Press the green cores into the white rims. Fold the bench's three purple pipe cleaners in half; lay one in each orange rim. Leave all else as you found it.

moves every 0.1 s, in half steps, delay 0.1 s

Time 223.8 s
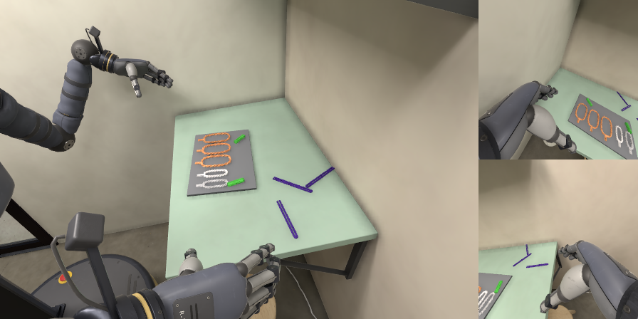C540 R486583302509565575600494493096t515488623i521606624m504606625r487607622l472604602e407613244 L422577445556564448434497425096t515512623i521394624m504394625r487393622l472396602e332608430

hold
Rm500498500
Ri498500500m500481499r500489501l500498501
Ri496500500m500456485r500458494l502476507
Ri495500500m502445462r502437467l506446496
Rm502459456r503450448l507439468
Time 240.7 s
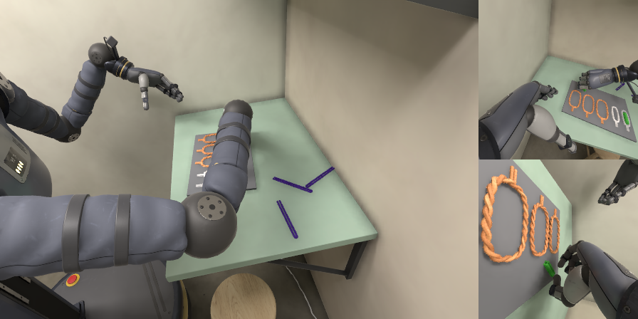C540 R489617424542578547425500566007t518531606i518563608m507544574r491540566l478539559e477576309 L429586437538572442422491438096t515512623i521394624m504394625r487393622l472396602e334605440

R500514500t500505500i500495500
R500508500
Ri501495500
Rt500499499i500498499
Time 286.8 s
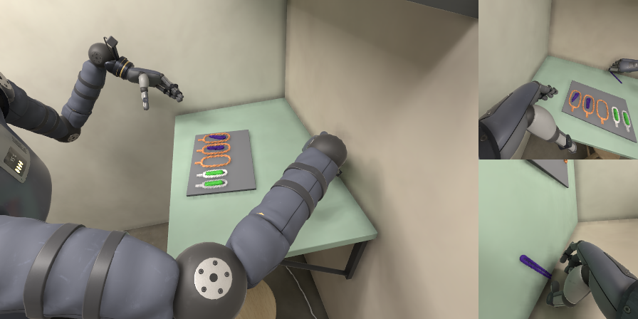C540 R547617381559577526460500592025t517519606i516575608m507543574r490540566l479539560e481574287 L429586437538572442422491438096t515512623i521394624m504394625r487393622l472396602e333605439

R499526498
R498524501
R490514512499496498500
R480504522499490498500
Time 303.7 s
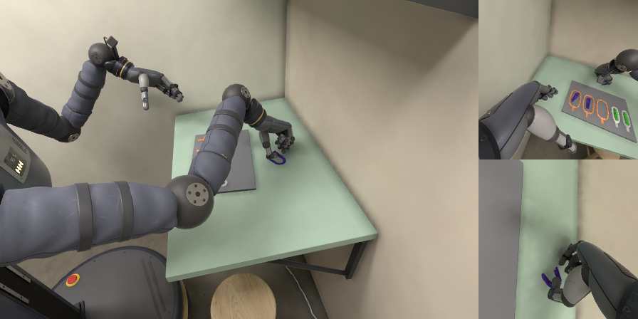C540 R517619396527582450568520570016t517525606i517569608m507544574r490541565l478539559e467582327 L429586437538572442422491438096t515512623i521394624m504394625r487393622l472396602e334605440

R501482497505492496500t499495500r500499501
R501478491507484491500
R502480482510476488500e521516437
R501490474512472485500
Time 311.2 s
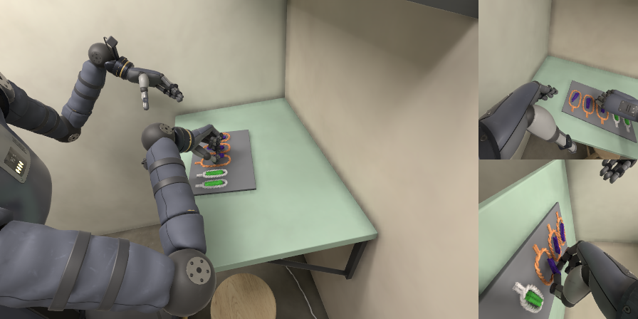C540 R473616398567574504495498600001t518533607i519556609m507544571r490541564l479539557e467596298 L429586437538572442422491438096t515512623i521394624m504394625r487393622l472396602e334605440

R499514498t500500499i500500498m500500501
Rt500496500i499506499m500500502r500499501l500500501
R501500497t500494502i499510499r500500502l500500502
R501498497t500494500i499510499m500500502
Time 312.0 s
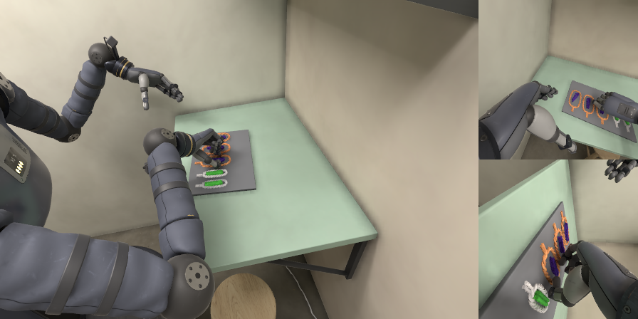C540 R473618397567574504496498600014t517527606i517568607m507544574r490540566l479539559e467597297 L429586437538572442422491438096t515512623i521394624m504394625r487393622l472396602e334605440

hold
hold
Rt500501500
hold
hold
R498498501
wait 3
R500486500
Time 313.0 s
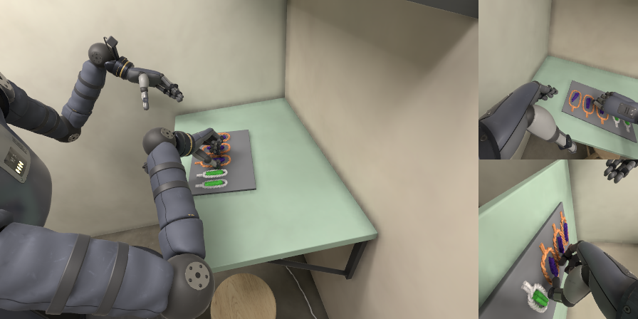C540 R473617397567574504495498600013t518527607i517567607m507544574r490540566l479539559e467597297 L429586437538572442422491438096t515512623i521394624m504394625r487393622l472396602e334605440

R499470498t499496500i499505500
R496450489t498487502i498513502
R488438474t497485509i498516509e519476499
R481426456t498488508e522472490
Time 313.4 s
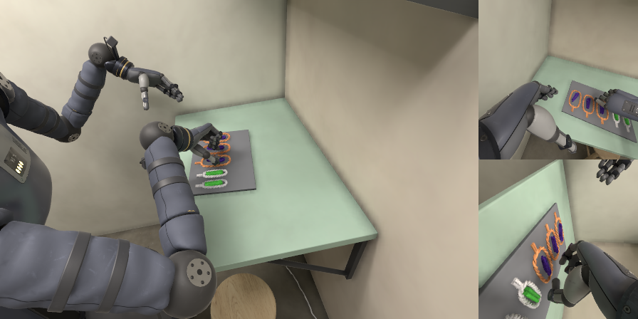C540 R472610396567574504495498600026t516519608i516576609m507544574r490540566l479539559e469594297 L429586437538572442422491438096t515512623i521394624m504394625r487393622l472396602e334606440

R475422443e520474486
R473426438t499497502i500501501e518476485
R473432438
R479446448t501500500
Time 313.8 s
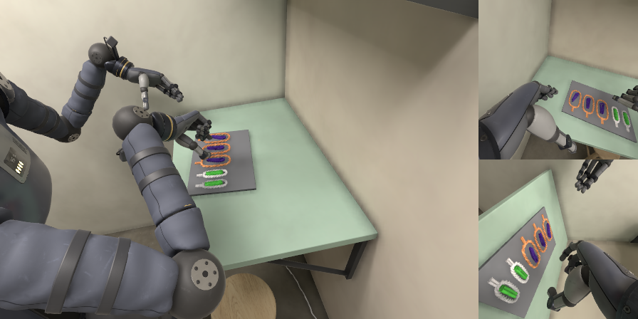C540 R467594384567574505495498600039t514509616i515584616m507544574r490540566l479539559e473588294 L429586437538572442422491438096t515512623i521394624m504394625r487393622l472396602e334605440

R482464464
R491484482
R498496494
hold
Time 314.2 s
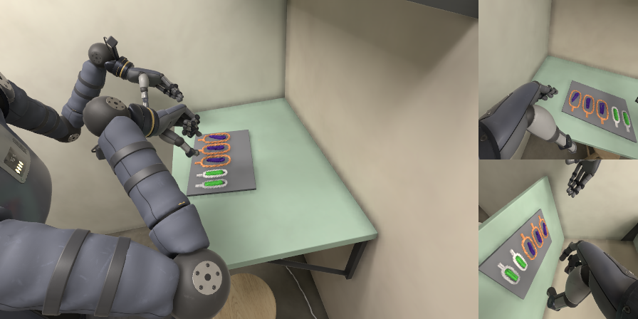C540 R464587377567574505495498600039t515510615i515584616m507544574r490540566l479539559e474587293 L429586437538572442422491438096t515512623i521394624m504394625r487393622l472396602e334605440

hold
hold
hold
hold
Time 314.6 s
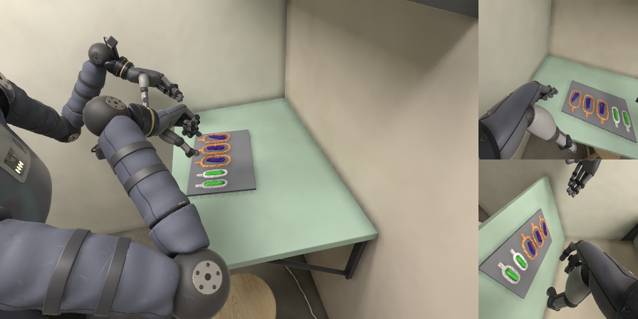C540 R464587377567574504495498600039t515510615i515584616m507544574r490540566l479539559e474587294 L429586437538572442422491438096t515512623i521394624m504394625r487393622l472396602e334605440

hold
hold
hold
hold
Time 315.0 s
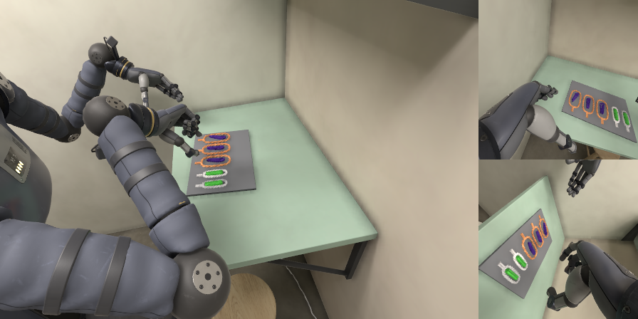C540 R464587377567574504496498600039t515510615i515584616m507544574r490540566l479539559e474587294 L429586437538572442422491438096t515512623i521394624m504394625r487393622l472396602e334605440

done
